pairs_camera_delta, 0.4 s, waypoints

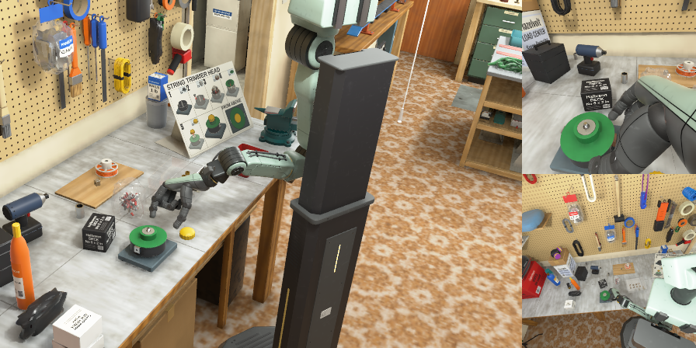R -284 130 1743, -38 92 -7, -86 -32 39, 44, tips 19 13 149, 20 100 150, 8 53 89, -13 48 79. Base. Camera 1128, 10 -86 -50

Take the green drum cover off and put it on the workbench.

position x=-25 y=+9 z=-33 rotation rx=-14.6 ry=+7.0 rz=+16.3 grip=-2 thumb thumb_x=+0 thumb_y=+1 thumb_z=+0 index index_x=+0 index_y=-1 index_z=+0 middle middle_x=+0 middle_y=+0 middle_z=+0 ring ring_x=+0 ring_y=+0 ring_z=+1 | base forward=+0 left=+0 turn_left=+0.0
